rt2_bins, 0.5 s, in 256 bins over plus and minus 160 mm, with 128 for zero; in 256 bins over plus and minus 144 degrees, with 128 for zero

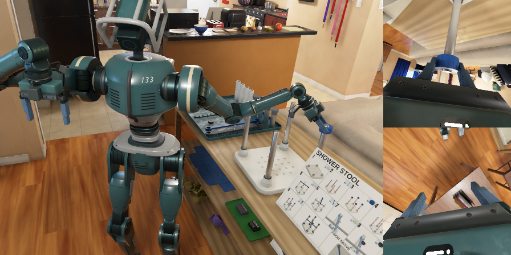R 377 -178 478, 0 0 -100, 0 100 0, 110. L -130 789 298, 15 69 -71, -98 22 1, 50. Base. Camera 1116 373 909, -87 -12 -48, -16 99 4

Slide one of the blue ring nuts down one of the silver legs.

0 128 128 128 128 128 128 0 127 128 48 128 128 128 162 128 128 128
